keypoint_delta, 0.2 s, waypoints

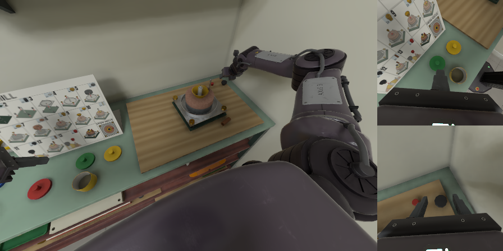R 252 499 754, -6 76 64, 99 0 10, 63. L -498 421 150, 27 87 42, 84 0 -54, 0. Base. Head -27 54. Camera 1437, 0 82 58, 100 0 0

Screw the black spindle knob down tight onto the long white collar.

R500510499 L500500500 B500500500
